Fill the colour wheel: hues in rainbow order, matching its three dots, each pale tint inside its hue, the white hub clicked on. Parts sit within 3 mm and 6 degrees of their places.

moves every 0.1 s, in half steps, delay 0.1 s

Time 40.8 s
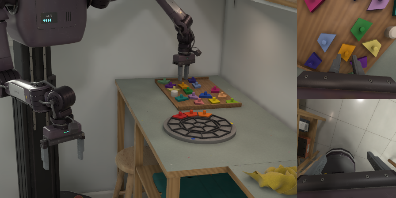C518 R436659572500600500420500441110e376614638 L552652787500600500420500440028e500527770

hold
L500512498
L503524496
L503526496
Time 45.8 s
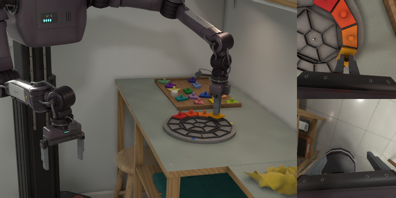C518 R436659572500600500420500441110e376614638 L576654676500600500545500589011e528552722

L498508502
L498510502
L498508502
L496506501
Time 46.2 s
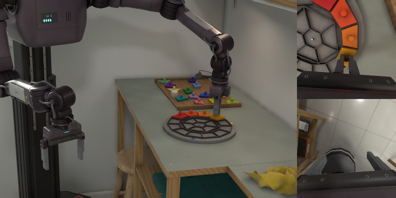C518 R436659572500600500420500441110e376614638 L576656676500600500544500590011e527553721

L496506501
hold
hold
hold
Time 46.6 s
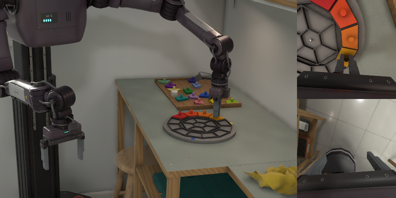C518 R436659572500600500420500441110e376614638 L576657676500600500544500590011e527553721

hold
L498500500500500500517
hold
hold
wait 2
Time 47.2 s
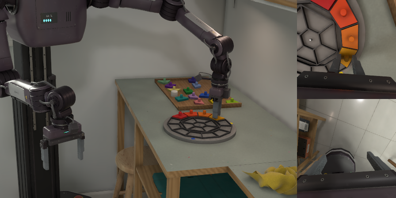C518 R436659572500600500420500441110e376614638 L576658676500600500544500590028e527553720

hold
L497484504
L497462506
L500454524
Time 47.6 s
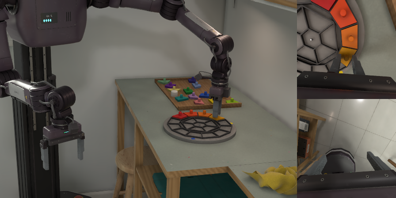C518 R436659572500600500420500441110e376614638 L576655676500600500544500590028e527553721

L504462558
L506476587
L511490606
L511496614
